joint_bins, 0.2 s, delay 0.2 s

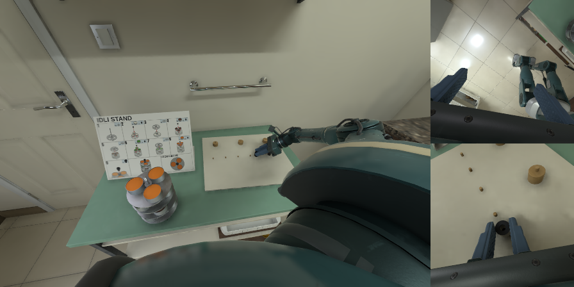R joints 44 74 -85 50 -14 54 -110, 432 -561 36, 53 48 -70, 68 -74 0, 23. L joints 22 135 0 107 138 -100 12, 277 401 502, 0 0 -100, 0 -100 0, 110. Torso joints 420. Base. Head -34 41. Camera 99 -47 596, 62 -42 -66, -56 -83 0

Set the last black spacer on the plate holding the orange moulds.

132 136 128 139 123 126 134 0 128 128 128 128 128 128 128 255 128 128 128 128 128 128
